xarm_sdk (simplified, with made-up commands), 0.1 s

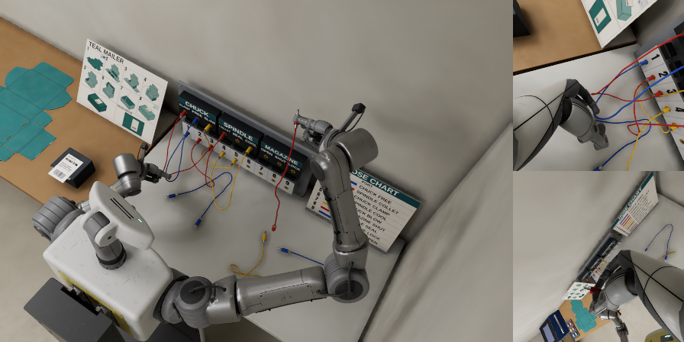R 543 -227 769, 12 98 -18, 48 -22 -85, 1, tips 17 37 122, 19 61 124, 7 48 68, -11 47 60. L 514 219 130, 47 -69 -55, -18 -69 70, 12, tips 16 -31 122, 18 -71 123, 7 -47 80, -11 -44 71. Base. Camera -201 -482 1715, 49 23 -84, 53 -84 8
right.set_servo_cartesian([543.2, -226.9, 769.5, -101.9, -29.4, -1.1])
right.set_gripper_position(8)
right.move_thumb(17.5, 37.4, 122.4)
right.move_index(19.1, 60.5, 123.5)
right.move_middle(7.1, 48.5, 67.6)
right.move_ring(-10.8, 46.9, 60.1)
left.set_servo_cartesian([514.0, 219.2, 130.0, 127.9, -26.9, 15.2])
left.set_gripper_position(97)
left.move_thumb(16.4, -30.9, 122.1)
left.move_index(18.2, -70.6, 123.3)
left.move_middle(7.0, -47.2, 79.8)
left.move_ring(-10.6, -43.5, 71.1)
base.move(0.0, 0.0, 0.0)

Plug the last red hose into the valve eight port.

right.set_servo_cartesian([543.0, -227.0, 769.6, -101.9, -29.4, -1.1])
right.set_gripper_position(0)
right.move_thumb(14.5, 44.4, 120.4)
right.move_index(20.2, 54.6, 120.7)
right.move_middle(7.1, 48.3, 67.3)
right.move_ring(-10.8, 47.0, 60.1)
left.set_servo_cartesian([514.0, 219.3, 129.9, 127.8, -26.9, 15.2])
left.move_thumb(16.1, -30.6, 122.0)
left.move_index(17.5, -70.7, 123.7)
left.move_middle(7.0, -47.3, 80.0)
left.move_ring(-10.7, -43.9, 71.4)
base.move(-0.1, 0.0, 0.0)
